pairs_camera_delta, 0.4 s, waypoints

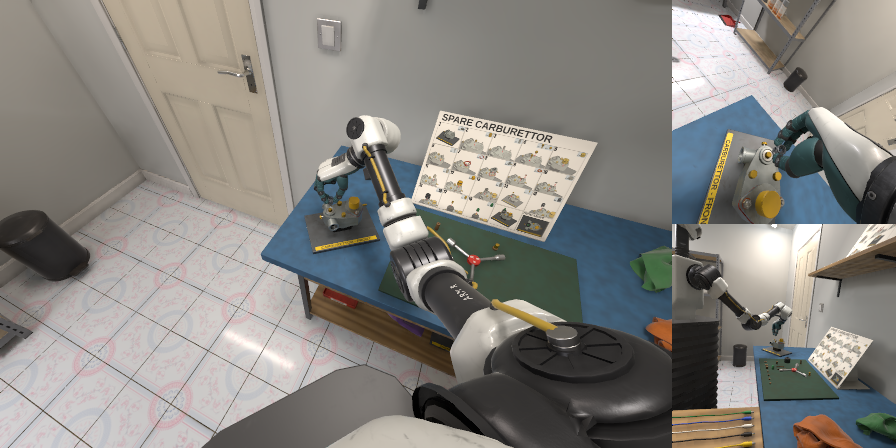R -15 -73 777, -6 64 76, -99 -10 1, 10, tips 15 33 125, 24 58 126, 6 58 125, -10 41 61, -21 40 55. Base. Head -26 49. Camera 694, 0 -65 -76

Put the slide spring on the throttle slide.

position x=-1 y=+11 z=+14 rotation rx=+0.2 ry=+0.1 rz=+0.1 grip=-10 thumb thumb_x=+0 thumb_y=+5 thumb_z=-2 index index_x=+0 index_y=-2 index_z=-1 middle middle_x=+0 middle_y=-2 middle_z=-1 ring ring_x=+0 ring_y=+0 ring_z=+0 little little_x=+0 little_y=+0 little_z=+0 | base forward=+0 left=+0 turn_left=+0.0 | head pan=+0.1 tilt=+0.0
